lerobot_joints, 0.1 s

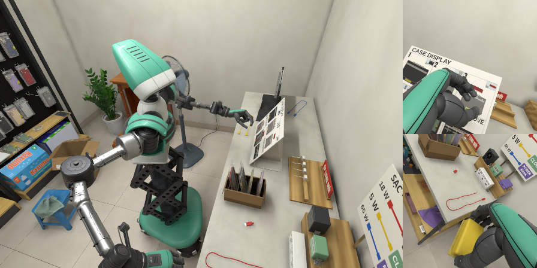R joints 79 137 -90 89 136 -68 -75, 122 -666 1050, -1 0 -100, 96 26 -1, 71, tips 15 3 125, 21 89 125, 4 90 125, -13 89 121, -27 85 109. L joints 36 39 -44 123 5 -48 104, 532 15 1112, 45 -75 -48, -89 -34 -31, 17, tips 15 -31 124, 24 -62 125, 6 -62 125, -10 -40 66, -21 -39 60. Torso joints 323. Base. Camera 273 -920 1828, -1 77 -63, 100 -3 -5
{"right_j1.pos": 78.9, "right_j2.pos": 137.2, "right_j3.pos": -89.7, "right_j4.pos": 88.5, "right_j5.pos": 136.2, "right_j6.pos": -67.7, "right_j7.pos": -74.6, "right_grip.pos": 74, "right_thumb_x.pos": 15.0, "right_thumb_y.pos": 3.4, "right_thumb_z.pos": 124.7, "right_index_x.pos": 20.8, "right_index_y.pos": 89.0, "right_index_z.pos": 125.2, "right_middle_x.pos": 4.0, "right_middle_y.pos": 89.5, "right_middle_z.pos": 125.1, "right_ring_x.pos": -12.5, "right_ring_y.pos": 89.4, "right_ring_z.pos": 121.4, "right_little_x.pos": -27.4, "right_little_y.pos": 85.5, "right_little_z.pos": 109.1, "left_j1.pos": 35.9, "left_j2.pos": 39.4, "left_j3.pos": -44.5, "left_j4.pos": 123.4, "left_j5.pos": 4.6, "left_j6.pos": -48.1, "left_j7.pos": 103.5, "left_grip.pos": 17, "left_thumb_x.pos": 14.9, "left_thumb_y.pos": -30.7, "left_thumb_z.pos": 124.4, "left_index_x.pos": 23.7, "left_index_y.pos": -62.4, "left_index_z.pos": 125.4, "left_middle_x.pos": 6.3, "left_middle_y.pos": -62.4, "left_middle_z.pos": 125.1, "left_ring_x.pos": -9.8, "left_ring_y.pos": -40.5, "left_ring_z.pos": 65.9, "left_little_x.pos": -21.1, "left_little_y.pos": -38.9, "left_little_z.pos": 59.6, "t1.pos": 322.8, "forward.pos": 0.0, "left.pos": 0.0, "turn_left.pos": 0.0}

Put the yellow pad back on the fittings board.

{"right_j1.pos": 78.8, "right_j2.pos": 137.2, "right_j3.pos": -89.6, "right_j4.pos": 88.7, "right_j5.pos": 136.2, "right_j6.pos": -67.6, "right_j7.pos": -74.6, "right_grip.pos": 58, "right_thumb_x.pos": 15.6, "right_thumb_y.pos": 26.4, "right_thumb_z.pos": 123.7, "right_index_x.pos": 20.9, "right_index_y.pos": 76.6, "right_index_z.pos": 125.2, "right_middle_x.pos": 3.7, "right_middle_y.pos": 83.5, "right_middle_z.pos": 125.1, "right_ring_x.pos": -12.4, "right_ring_y.pos": 86.4, "right_ring_z.pos": 121.4, "right_little_x.pos": -27.4, "right_little_y.pos": 85.5, "right_little_z.pos": 109.1, "left_j1.pos": 35.9, "left_j2.pos": 39.5, "left_j3.pos": -44.4, "left_j4.pos": 123.3, "left_j5.pos": 4.6, "left_j6.pos": -48.0, "left_j7.pos": 103.5, "left_grip.pos": 18, "left_thumb_x.pos": 15.0, "left_thumb_y.pos": -30.8, "left_thumb_z.pos": 124.4, "left_index_x.pos": 23.8, "left_index_y.pos": -62.5, "left_index_z.pos": 125.4, "left_middle_x.pos": 6.2, "left_middle_y.pos": -61.7, "left_middle_z.pos": 124.9, "left_ring_x.pos": -9.9, "left_ring_y.pos": -40.7, "left_ring_z.pos": 65.8, "left_little_x.pos": -20.9, "left_little_y.pos": -38.8, "left_little_z.pos": 59.7, "t1.pos": 322.9, "forward.pos": 7.3, "left.pos": -1.9, "turn_left.pos": 7.2}
